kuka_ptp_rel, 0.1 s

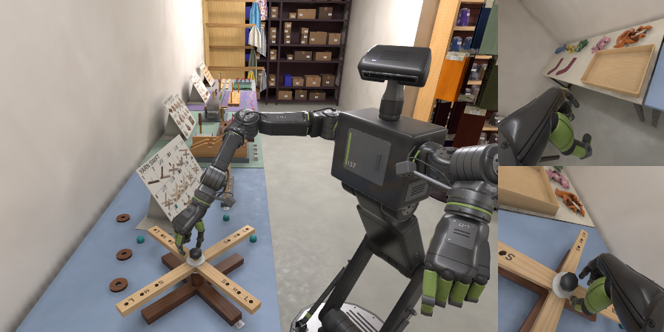R joints 93 29 -111 75 -110 42 -133, 642 -137 142, 1 0 -100, 97 23 1, 24, tips 15 19 124, 15 72 125, 6 43 74, -10 40 66, -21 39 59. L joints 75 78 -43 111 68 -99 48, 440 436 375, 0 0 -100, -90 -43 0, 38, tips 15 -11 114, 15 -83 115, 6 -43 74, -10 -40 66, -21 -39 59. Torso joints 463. Base. Camera 879 616 772, -46 -79 -42, -87 50 1

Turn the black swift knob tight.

R: PTP_REL {A1 0.18, A2 -0.11, A3 -0.12, A4 1.12, A5 -1.07, A6 0.36, A7 1.69}
R: GRIP(24.5)
R: SET_index({index_x -0.2, index_y 2.4, index_z 0.1})
L: PTP_REL {A1 0.04, A2 0.03, A3 0.03, A4 0.13, A5 0.03, A6 -0.08, A7 0.08}
L: GRIP(38.1)
